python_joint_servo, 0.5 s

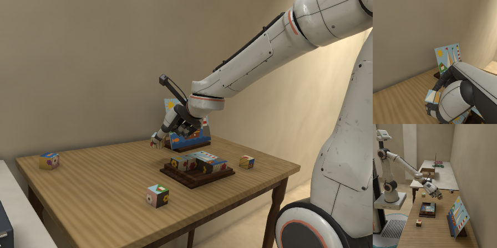R joints 12 -11 134 -88 12 132, 619 -116 115, 56 20 -80, 53 -83 16, 18, tips 21 40 176, 22 95 178, 9 64 88, -15 61 80, -31 59 72. Torso joints 335. Base. Camera -23 416 349, 69 -70 -21, -69 -71 11
arm.servo_j([0.204, -0.194, 2.335, -1.538, 0.205, 2.305])
arm.gripper.move(0.018)
arm.move_thumb(0.021, 0.040, 0.176)
arm.move_index(0.022, 0.095, 0.178)
arm.move_middle(0.009, 0.064, 0.088)
arm.move_ring(-0.015, 0.061, 0.080)
arm.move_little(-0.031, 0.059, 0.072)
torso.move(0.335)
base.move(0.000, 0.000, 0.000)

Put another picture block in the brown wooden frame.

arm.servo_j([0.509, -0.233, 2.365, -1.696, -0.351, 2.412])
arm.gripper.move(0.003)
arm.move_thumb(0.023, 0.061, 0.170)
arm.move_index(0.025, 0.074, 0.172)
arm.move_little(-0.030, 0.059, 0.073)
